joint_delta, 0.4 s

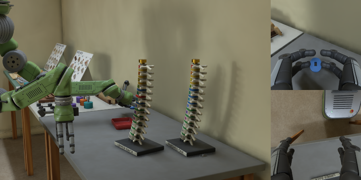R joints 31 -41 61 97 108 161 -13, 312 -337 67, 0 0 -100, 0 100 0, 126, tips 18 -74 147, 18 74 147, -18 74 147, -18 -74 147. L joints -7 19 19 51 113 61 -42, 741 276 50, 67 54 -50, 63 -78 1, 10, tips 18 17 128, 18 -8 126, -18 -21 130, -18 21 131. Torso joints 618. Base. Camera 213 -1713 520, 25 95 -19, 97 -26 -1

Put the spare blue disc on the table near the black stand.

L411412587589541573389499t500500500i500501499m500512495r500488495 B500500500
